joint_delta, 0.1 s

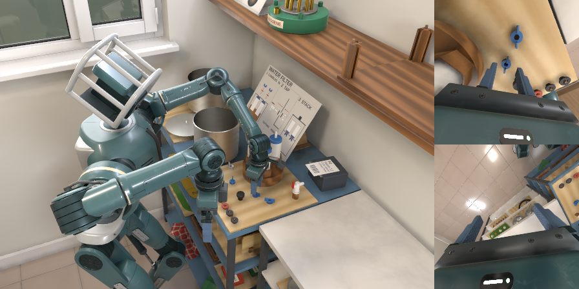R joints -5 127 29 106 -48 97 -149, 347 -333 350, 0 0 -100, 0 100 0, 110. L joints 108 24 -126 90 -72 63 32, 492 122 55, 0 0 -100, -42 -91 0, 41. Torso joints 381. Base. Camera 407 -1049 1108, -5 81 -59, 100 6 0

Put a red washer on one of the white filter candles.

L479498491497483481501498 B500500500
